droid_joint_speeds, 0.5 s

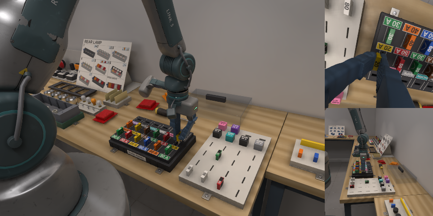R joints 29 35 126 8 19 -15, 405 -194 60, 1 5 -100, 37 93 5, 7. Torso joints 287. Base. Camera -175 -318 504, 84 24 -49, 23 -97 -9

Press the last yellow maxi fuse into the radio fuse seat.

[-0.05, 0.03, 0.01, 0.02, -0.05, 0.02, 1.00, 0.000, 0.000, 0.000, 0.000]
